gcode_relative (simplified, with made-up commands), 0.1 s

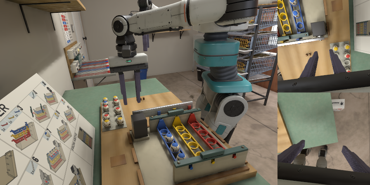R 430 -95 247, 0 0 -100, 0 -100 0, 128. L 442 446 133, 0 0 -100, 94 35 0, 39. Base. Camera 323 987 396, 15 -91 -39, -99 -13 -7

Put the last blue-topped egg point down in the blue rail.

T2 G91 G1 X17.1 Y-15.0 Z-2.6
